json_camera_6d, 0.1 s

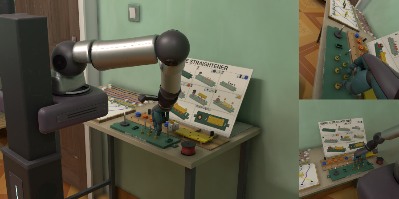R 32 126 1620, 0 96 30, -26 -29 92, 11, tips 15 28 124, 15 66 125, 6 43 74, -10 41 65, -22 39 59. Base. Camera 632, 0 -95 -30
{"arm": {"position": [0.032, 0.126, 1.620], "rotation": [-0.966, 0.072, -0.247, -0.258, -0.288, 0.922], "gripper": 0.011, "thumb": [0.015, 0.028, 0.124], "index": [0.015, 0.066, 0.125], "middle": [0.006, 0.043, 0.074], "ring": [-0.010, 0.041, 0.065], "little": [-0.022, 0.039, 0.059]}, "base": [0.000, 0.000, 0.000]}

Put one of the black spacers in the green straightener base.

{"arm": {"position": [0.031, 0.098, 1.619], "rotation": [-0.968, 0.068, -0.240, -0.249, -0.288, 0.925], "gripper": 0.011, "thumb": [0.016, 0.028, 0.125], "index": [0.015, 0.065, 0.125], "middle": [0.006, 0.043, 0.074], "ring": [-0.010, 0.040, 0.066], "little": [-0.022, 0.039, 0.059]}, "base": [0.000, 0.000, 0.000]}
